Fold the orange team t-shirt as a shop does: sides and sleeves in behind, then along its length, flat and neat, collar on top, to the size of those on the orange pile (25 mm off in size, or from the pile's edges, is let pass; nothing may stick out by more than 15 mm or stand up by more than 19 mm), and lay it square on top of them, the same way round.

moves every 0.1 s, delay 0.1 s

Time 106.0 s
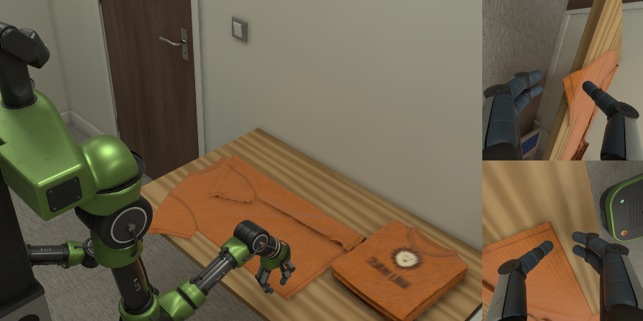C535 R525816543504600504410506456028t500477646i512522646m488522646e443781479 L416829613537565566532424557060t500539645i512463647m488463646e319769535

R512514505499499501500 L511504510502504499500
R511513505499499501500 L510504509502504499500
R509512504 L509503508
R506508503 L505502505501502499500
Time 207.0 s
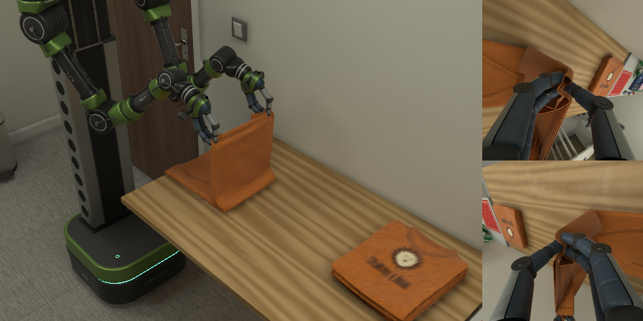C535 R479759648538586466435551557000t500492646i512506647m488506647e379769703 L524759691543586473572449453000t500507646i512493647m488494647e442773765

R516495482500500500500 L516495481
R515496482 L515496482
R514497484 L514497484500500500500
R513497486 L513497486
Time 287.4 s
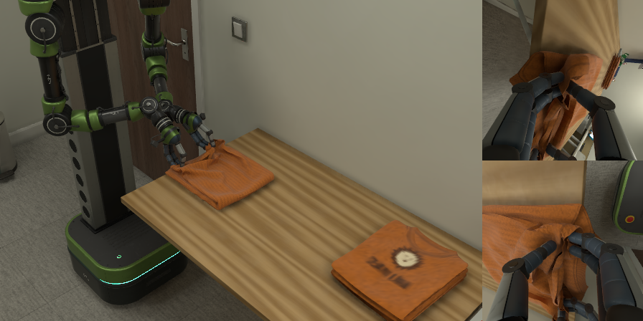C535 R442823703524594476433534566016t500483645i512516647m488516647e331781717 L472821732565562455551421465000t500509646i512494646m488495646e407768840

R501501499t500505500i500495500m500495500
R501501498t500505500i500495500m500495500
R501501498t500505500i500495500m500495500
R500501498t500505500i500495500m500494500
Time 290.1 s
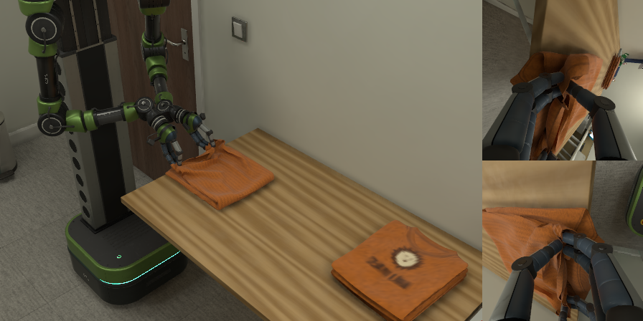C535 R441820701534588467437548562000t500492646i512507647m488507648e326780716 L472821732565562455551421465000t500509646i512494646m488495646e407768840

R490500499493500493500
R490500499494500493500
R491500499495500494500
R492500499495500495500
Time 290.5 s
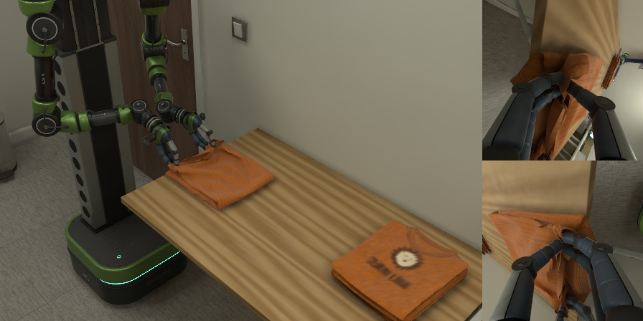C535 R438820701540582460441557558000t500492646i512507647m488507648e321780715 L472821732565562455551421465000t500509646i512494646m488495646e407768840

R494500499
hold
hold
hold
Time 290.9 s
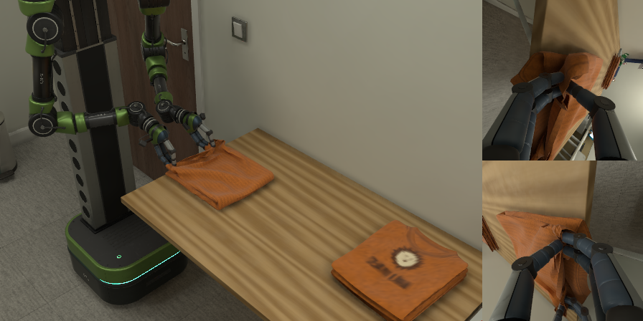C535 R436819701544579457444561555000t500493646i512507647m488507648e319779713 L472821732565562455551421465000t500509646i512494646m488495646e407768840

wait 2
R499500500499500499500t500514493i500490495m500489494 L500499500t500482490i500511494m500512493
R499500499498500498500t500498498i500504499m500504498 L501499499t500499497i500496499m500496499
R499500499497500497500t500480500i500520500m500520500 Lt500518500i500479501m500478501
R499500499496500496500t500475500i500522500m500525500 L501499499500501499500t500525501i500476501m500477501
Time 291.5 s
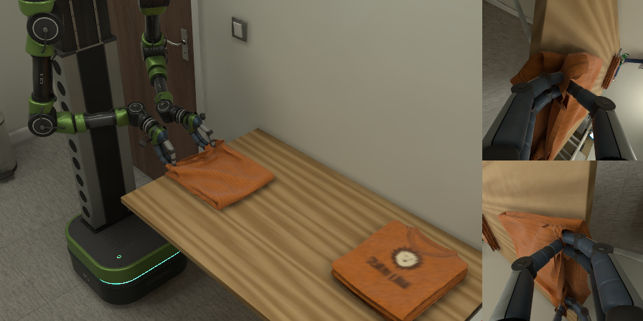C535 R436819700544578456444563555000t500492645i512508647m488508647e318779713 L472821732565562455551421465000t500509645i512493646m488494646e407768840

R499500500496500495500t500477500i500521500m500522500 Lt500524501i500477501m500476501
R499500500496500495500t500488500m500511500 L501499500t500512500i500488500m500487500
R498500500496500495500t500496500 L500498500500502500500i500495500
R498500501496500496500m500501500 L500498501i500499500
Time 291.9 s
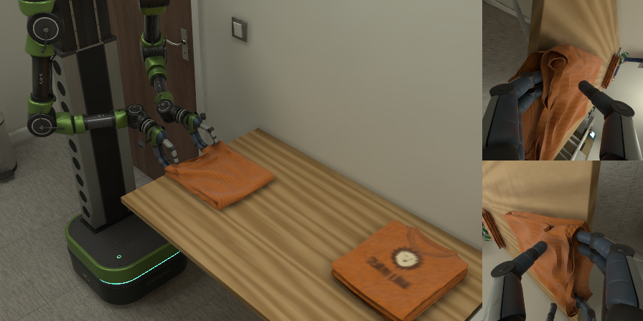C535 R436819700548574453447567552048t500467646i512531647m488532647e318779713 L472820731565561455550421465049t500534646i512468647m488469647e406768840

R498499501496500496500 L499497502499502500500
R498498502496500496500 L499497503499502499500
R497498503496500496500 L498497504499502499500
R496498504496500496500 L497497505499502499500
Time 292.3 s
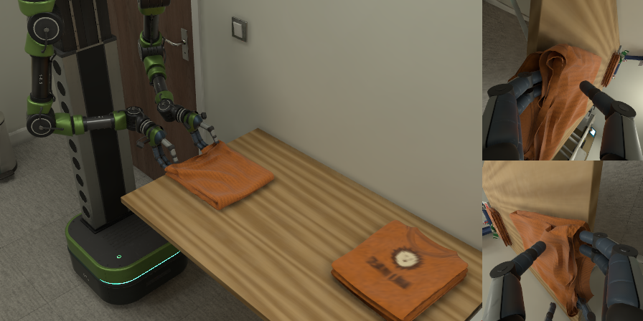C535 R435819700551569449451572549050t500466646i512533647m488533647e317779712 L472820732564561453549421464051t500535646i512467647m488467647e404767840

R495499505496500496500 L496497506499503499500
R494499506497500496500 L495498507499503499500
R493499508497500497500 L494498510500503499500
R491499510497500497500 L493498512500503499500
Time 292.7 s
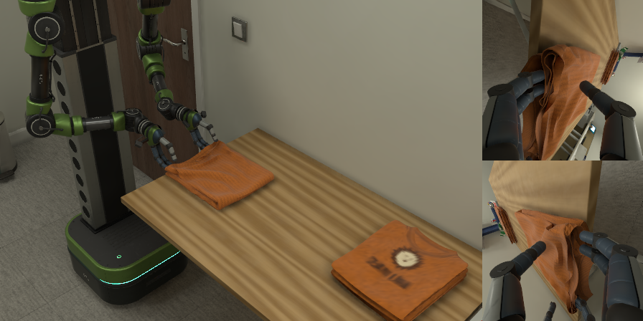C535 R434819702554565447454576546050t500466646i512533647m488533647e317778710 L471819734563560451547420463051t500535646i512467647m488467647e402765842

R491499511 L492498513500503499500
R491499511498500498500 L492499514499503499500
R492498510498500498500 L492499514
R492497510498500498500 L494498513499502500500
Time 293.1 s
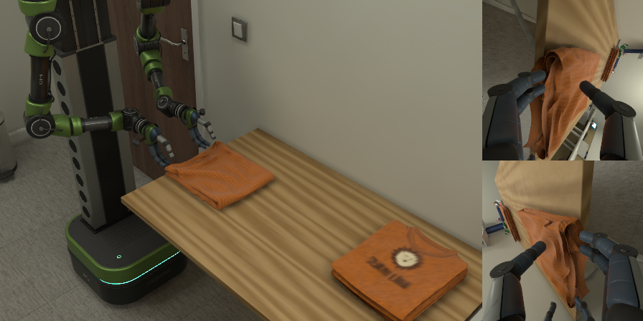C535 R432818705556562445456579543050t500466646i512533647m488533647e316778708 L469818738562559449545419462051t500535646i512467647m488467647e399762846

R494496510 L495496512
R495495509499500499500 L497494511500502500500
R496494509499500499500 L497493511
R497494508 L498494511
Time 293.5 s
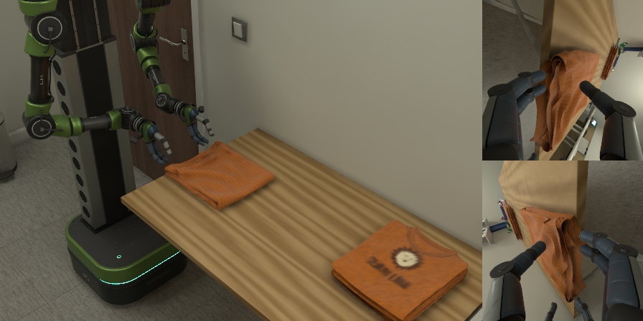C535 R430817708557560444457580542050t500466646i512533647m488533647e317778707 L468818741561559447545419462051t500535646i512467647m488467647e395759848

R498496506 L498496507
hold
R500499501
hold
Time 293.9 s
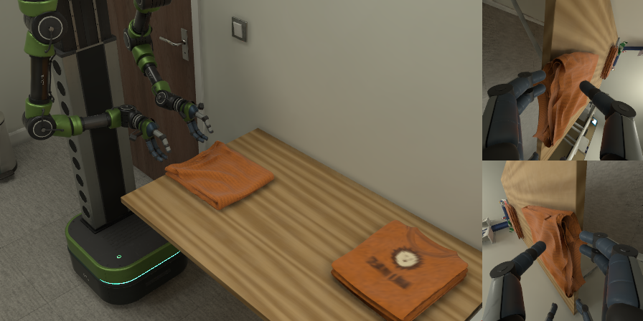C535 R429816710558559443458581541050t500466646i512533647m488533647e317778706 L467816744561559447544419461051t500535646i512467647m488467647e389757848

hold
B500496500
B499485500
B497474500
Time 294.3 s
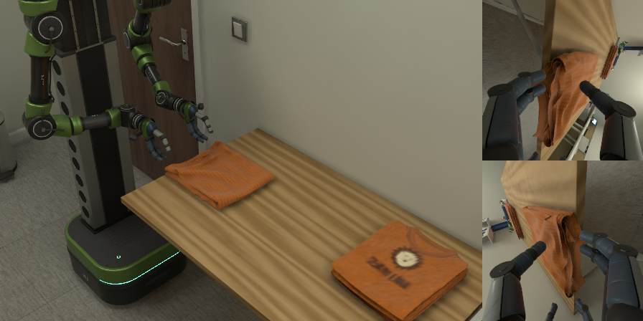C535 R428816710557559443458581541050t500466646i512533647m488533647e317778706 L466816744561559446544419461051t500535646i512467647m488467647e389757848

B497471499
B498480499
hold
L504502504
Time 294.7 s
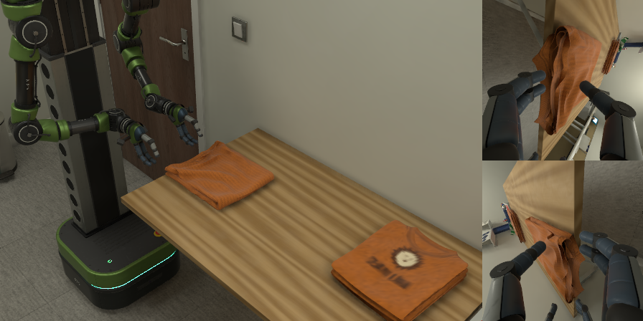C535 R418816702558559443459581542050t500466646i512533647m488533647e308778699 L456815736561558447543419461051t500535646i512467647m488467647e381757842

hold
hold
hold
hold
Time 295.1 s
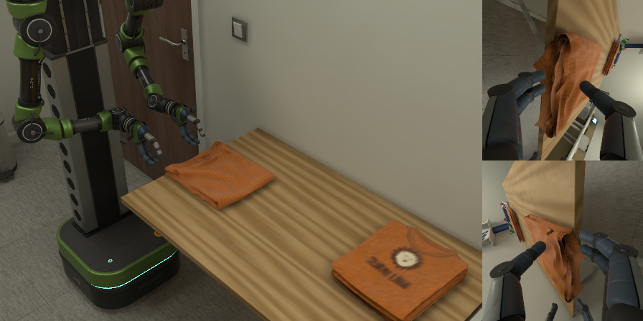C535 R421816704557559443458581541050t500466646i512533647m488533647e309778700 L459816738561559446544419461051t500535646i512467647m488467647e381757842

hold
hold
hold
R502501502499500499500t500497500i500503500m500503500 L502501502499499499500t500502500i500497500m500497500
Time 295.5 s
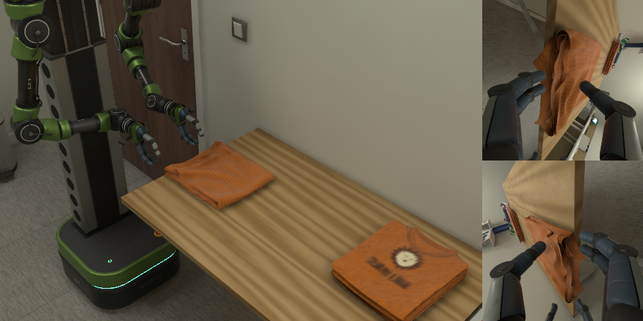C535 R420816703557559443458581541050t500466646i512533647m488533647e308778699 L458816738561559446544419461051t500535646i512467647m488467647e380757842

R503502503 L502502503499498499500
R505504504498499498500 L502503504499497498500t500502500m500498500
R506504505498499498500 L503504504498496498500
R507506506497499497500 L504505505498496497500
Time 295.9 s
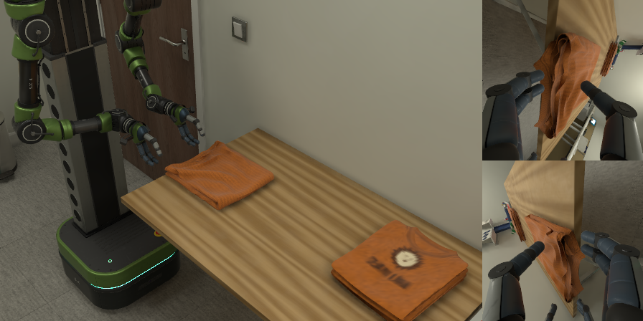C535 R421816705558557443459582540055t500463646i512536647m488535647e310778700 L459816739563557447544418463055t500536646i512464647m488464647e381757842

R508507507497499497500 L504506506498496497500
R509507507497499497500 L504507506498495496500
R508508507497499497500 L504508506497495496500
R508509507497499496500 L504509505497494496500
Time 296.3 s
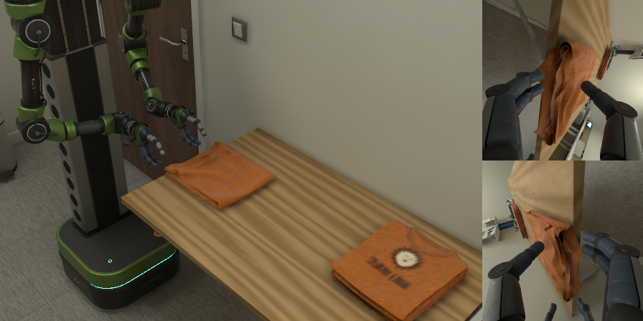C535 R424818707561553441461585537055t500463646i512536647m488536647e313779702 L460818740567553449542416467056t500537646i512464647m488464647e385758842

R508511508497499496500 L504510505497494496500
R508512507496500496500 L504512504497495496500
R508513507496500496500 L504513504497496496500
R507515507496500496500 L504515503497496495500
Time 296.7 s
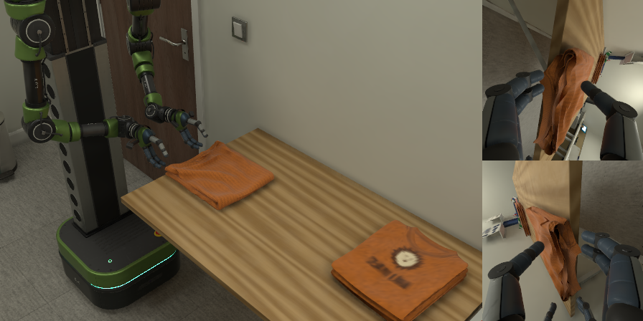C535 R427822709563548440465588533055t500463646i512536647m488536647e317780704 L462822742572549451540413473056t500537646i512464647m488464647e392761842

R506516506496500496500 L503515502497497495500
R505515505497500496500 L502515502497498495500
R505513505497500496500 L502514502497498495500
R504511504497500496500 L501512501498498496500
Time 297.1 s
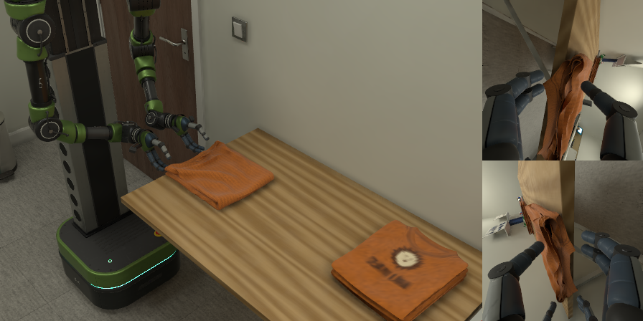C535 R429827711565543438469590529055t500463646i512536647m488536647e322781707 L463826743576543451536410477056t500537646i512464647m488464647e395764839

R504509503497500496500 L501510500498499496500
R505507500497500497500 L503507498498499496500
R507506497497500497500 L504506496498499496500
R507504495 L505504494498500497500
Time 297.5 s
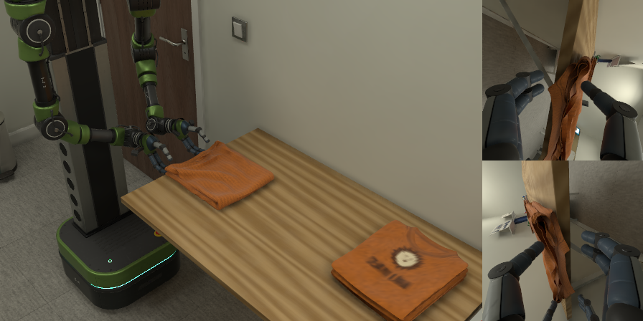C535 R430829712567538436473593526055t500463646i512536647m488536647e326781710 L464830743579538452532407480056t500537646i512464647m488464647e397766835

R506504494498500498500 L505503494498500497500
R505502496
L502501497
hold
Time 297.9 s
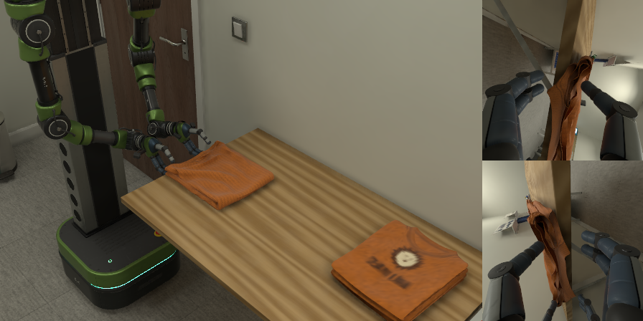C535 R433831710568535435475594524055t500463646i512536647m488536647e329781712 L465830741580534451529406482056t500537646i512464647m488464647e395768831

hold
hold
Rt500504500i500496500m500495500 L500500500t500496500i500504500m500504500
R500499499t500505500i500495500 L501500500t500495500i500505500m500505500
R500500498t500505500i500495500m500495500 L502500500t500495500i500505500m500505500
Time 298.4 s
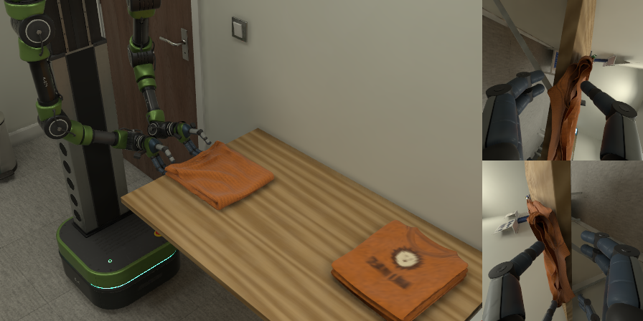C535 R433831710568535435475594524052t500465646i512534647m488534647e329781712 L465831741580534451529406482052t500535646i512466647m488466647e394769830

R500500498t500505500i500495500m500494500 L502500499t500495500i500505500m500505500
R500500498t500505500i500495500m500494500 L502500499t500495500i500506500m500506500
R501500498t500506500i500495500m500494500 L502501499t500495500i500506500m500506500
R501500497t500506500i500495500m500494500 L502501499t500495500i500506500m500506500
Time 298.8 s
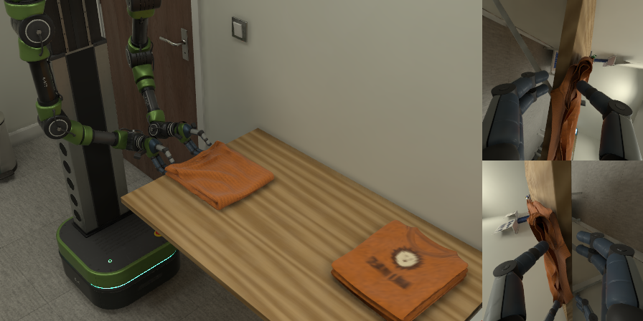C535 R433831709568535435475594524039t500471646i512528647m488527647e329781712 L466831741580534451529406482040t500529646i512472647m488472647e393769829

Rt500506500i500495500m500494500 L502501499t500495500i500506500m500506500
R500500498t500506500i500495500m500494500 L502500499t500495500i500506500m500506500
R501500498t500506500i500495500m500494500 L502500499t500495500i500506500m500506500
Rt500506500i500495500m500494500 Lt500495500i500506500m500506500
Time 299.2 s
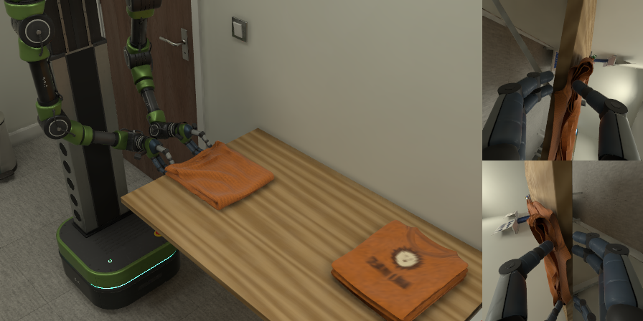C535 R433831709568535435475594524025t500479646i512522647m488520647e329781712 L467831741580534451529406482027t500523646i512479647m488479647e391769828

R501500498t500506500i500495500m500494500 L501500498t500495500i500506500m500506500
R501500498t500506500i500495500m500494500 L501501498t500495500i500506500m500506500
R501500498t500506500i500495500m500494500 L501501498t500495500i500506500m500506500
R501500498t500506500i500495500m500494500 L501501498t500495500i500506500m500506500
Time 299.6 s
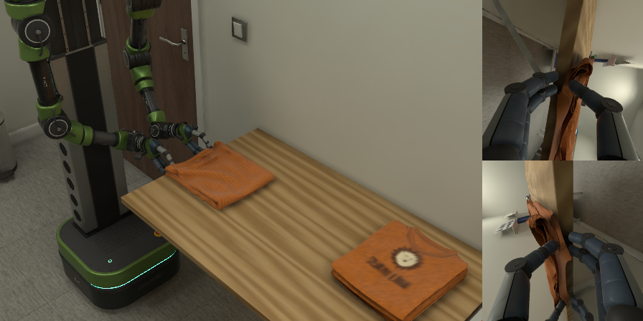C535 R434831708568535435475594524012t500486646i512517647m488513647e329781712 L468831740580534451529406482014t500517646i512486647m488486647e391770827

R501500498t500506500i500495500m500494500 L501500498t500494500i500506500m500507500
R501500498t500506499i500495500m500493499 L502500498t500494499i500506499m500507499
R501500498t500502499i500495500m500493499 Lt500494499i500506499m500507499
Ri500495500m500493499 L501501499t500493499i500506500m500507499
